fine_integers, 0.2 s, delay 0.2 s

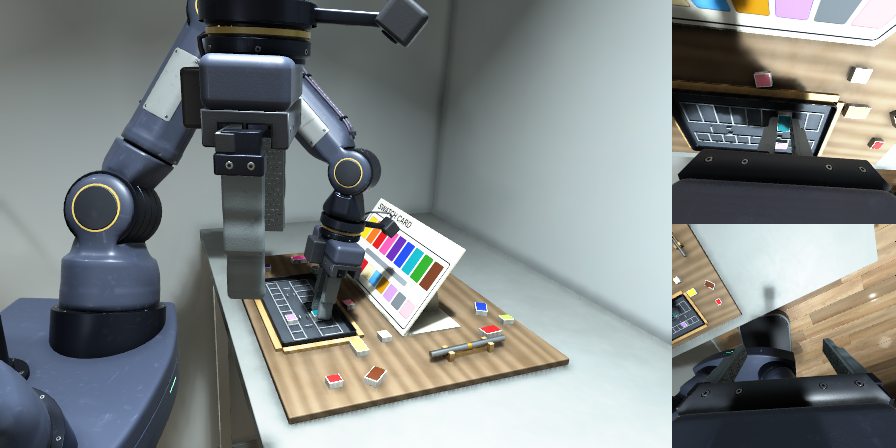R 340 -201 288, 0 0 -100, 0 -100 0, 110. L 380 184 36, -19 -7 -98, 34 -94 1, 18. Base. Camera 385 -518 406, 2 95 -31, 100 -1 4
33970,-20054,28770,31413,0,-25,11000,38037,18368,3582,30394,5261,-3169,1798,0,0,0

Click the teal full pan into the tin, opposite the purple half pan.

33946,-20075,28761,31404,0,-24,11000,37954,18357,2440,30465,5289,-3265,0,-8,-5,-3
